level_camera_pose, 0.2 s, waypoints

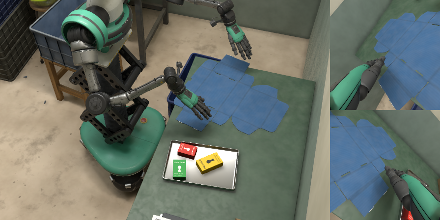R 59 1471 1229, -17 98 3, 95 18 -25, 29, tips 56 104 74, 27 143 98, 4 153 102, -18 145 97, -39 121 88. L 291 1458 1610, -12 98 13, -69 -18 70, 29, tips 55 -104 75, 26 -142 99, 4 -154 102, -18 -145 98, -39 -121 88. Base. Camera 2409, -2 77 64, 100 3 0
R515868557483598503595518475029t500500500i500500500m500500500r500500500l500500500 L573865652488598513431482570029t500500500i500500500m500500500r500500500l500500500 B500500500

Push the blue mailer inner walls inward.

R516876558478598504595522479029i500502498l499502497 L579875656488598517439479577029t501500500i500497496r500500501l499498497 B500501500
